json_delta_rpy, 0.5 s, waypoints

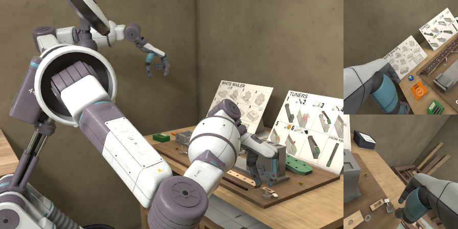R 619 -372 84, 4 -5 -100, 61 -79 7, 6, tips 21 40 154, 24 77 155, 9 55 93. L 561 515 353, 0 0 -100, -100 0 0, 42, tips 21 -15 153, 21 -100 155, 9 -54 93. Base. Camera -19 -1274 566, 33 92 -23, 94 -35 -4

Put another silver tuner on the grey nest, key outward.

{"right": {"position": {"x": 14.9, "y": 8.5, "z": -24.2}, "rotation": {"roll": 0.0, "pitch": 0.0, "yaw": 0.1}, "thumb": {"thumb_x": 0.0, "thumb_y": -0.2, "thumb_z": 0.0}, "index": {"index_x": -0.1, "index_y": 0.2, "index_z": 0.0}, "middle": {"middle_x": 0.0, "middle_y": -0.3, "middle_z": -0.7}}, "left": {"position": {"x": 0.0, "y": 0.0, "z": -0.1}, "rotation": {"roll": 0.0, "pitch": 0.1, "yaw": 0.0}, "thumb": {"thumb_x": 0.1, "thumb_y": 0.3, "thumb_z": 0.4}, "index": {"index_x": 0.3, "index_y": -0.2, "index_z": 0.1}, "middle": {"middle_x": 0.0, "middle_y": -0.5, "middle_z": 0.0}}}
